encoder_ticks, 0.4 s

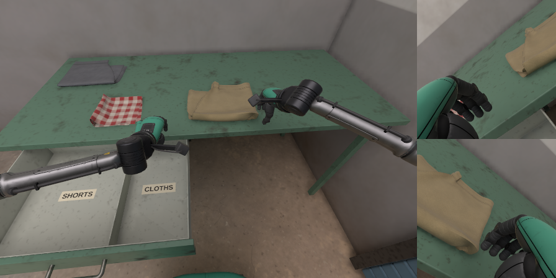R joints 57 53 -59 104 30 -58 54, 602 -219 903, 22 0 -98, 98 0 22, 46, tips 15 16 125, 21 77 126, 4 77 125, -13 78 122, -27 80 110. L joints 63 51 -84 117 0 -65 86, 539 122 869, 40 -2 -92, -91 2 -40, 46, tips 15 -16 124, 21 -77 125, 4 -77 125, -12 -78 122, -28 -80 109. Torso joints 260. Base. Head -3 42. Camera 129 -4 1311, 67 -4 -75, -5 -100 1
2692,2655,1373,3226,2386,1384,2663,46,15,16,125,21,77,126,4,77,125,-13,78,122,-27,80,110,2764,2625,1087,3377,2052,1312,3029,46,15,-16,124,21,-77,125,4,-77,125,-12,-78,122,-28,-80,109,260,0,0,2048,2015,2526

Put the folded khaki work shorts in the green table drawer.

2736,2591,1350,3118,2408,1410,2628,46,15,17,125,21,77,126,4,77,125,-13,78,122,-27,80,110,2838,2445,1119,3165,2222,1335,2908,46,15,-16,124,21,-77,126,4,-77,125,-12,-78,122,-27,-80,109,260,0,0,2048,2016,2525
